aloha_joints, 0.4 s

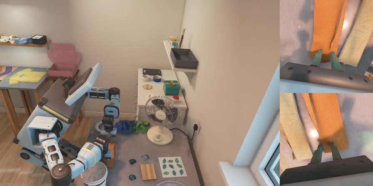R joints 123 61 -93 128 -92 83 -24, 423 -246 16, 0 7 -100, 100 0 0, 28. L joints 124 8 -93 102 -92 83 4, 425 -53 16, 0 -7 -100, -100 1 0, 28. Torso joints 265. Base. Camera 631 -1145 1129, 0 86 -52, 100 3 6
[2.170, 0.138, -1.629, 1.788, -1.608, 1.450, 0.073, 0.25, 2.153, 1.070, -1.620, 2.229, -1.610, 1.455, -0.412, 0.25, 0.265, 0.000, 0.000, 0.000]

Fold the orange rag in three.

[2.188, 0.148, -1.636, 1.803, -1.597, 1.433, 0.078, 0.36, 2.160, 1.075, -1.610, 2.228, -1.589, 1.456, -0.419, 0.31, 0.266, 0.000, 0.000, 0.000]
